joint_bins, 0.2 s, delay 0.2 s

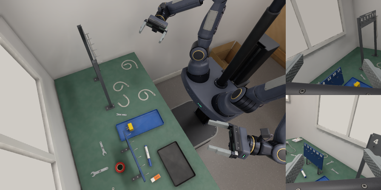R joints 46 -14 -6 119 73 83 46, 366 -309 530, 77 63 -7, 63 -74 24, 110. L joints 31 -7 -7 115 75 75 43, 421 281 529, 71 -70 -7, -68 -67 -30, 110. Torso joints 584. Base. Camera 735 328 1144, -23 -45 -86, -89 45 0

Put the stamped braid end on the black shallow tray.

129 133 133 116 127 110 145 223 128 128 128 128 128 128 128 255 128 128 128 128
